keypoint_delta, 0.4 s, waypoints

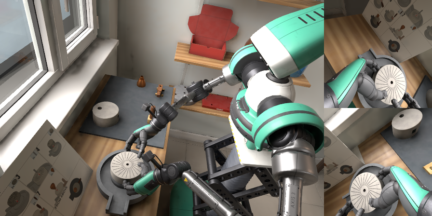R -9 743 576, -24 55 -80, -60 56 57, 68, tips 15 6 124, 24 89 125, 6 89 125, -10 40 66, -22 39 60. L 0 741 477, -38 57 73, 50 -55 68, 66, tips 15 -6 124, 24 -87 125, 6 -87 125, -10 -40 66, -21 -39 59. Base. Camera 849, 9 64 76, 99 -14 0

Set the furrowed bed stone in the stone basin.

R529500481448506513482492513i500496500m500496500r500500500l500499500 L472501490545501503529497527i500501500r500500501l500500501
